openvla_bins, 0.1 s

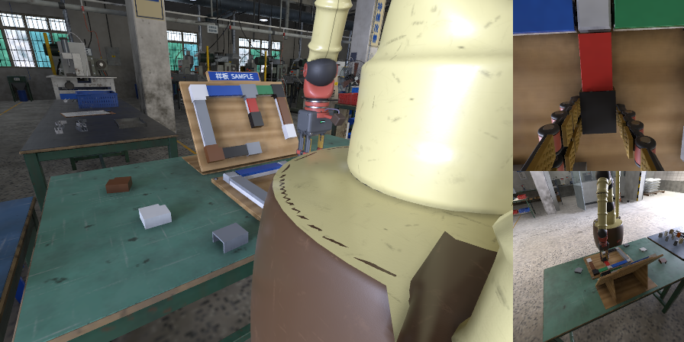R 159 1 754, -2 93 35, 83 -18 52, 41. Base. Camera 307, 2 -93 -36

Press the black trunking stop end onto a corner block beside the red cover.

127 129 128 128 128 128 62 128 128 128
